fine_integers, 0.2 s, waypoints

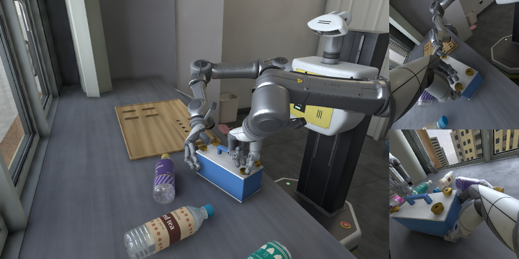R 673 62 40, -16 80 -58, 98 20 0, 85, tips 10 0 134, 26 105 137, 8 98 136, -11 46 60. L 666 235 120, -1 1 -100, 17 99 1, 25, tips 15 -30 134, 26 -71 136, 7 -71 135, -11 -43 67. Base. Camera 1076 702 521, -43 -79 -43, -88 48 0
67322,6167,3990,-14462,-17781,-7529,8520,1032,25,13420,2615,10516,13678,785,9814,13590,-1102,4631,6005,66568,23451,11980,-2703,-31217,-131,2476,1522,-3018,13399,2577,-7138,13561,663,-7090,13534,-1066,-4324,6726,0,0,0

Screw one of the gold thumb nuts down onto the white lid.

67291,6176,4046,-14448,-17790,-7535,6983,332,3125,13318,2534,9964,13806,747,7840,13355,-1101,4640,6007,66472,23507,12099,4540,-31056,80,2517,1499,-3038,13396,2587,-7112,13559,662,-7104,13532,-1100,-4364,7018,0,1,2
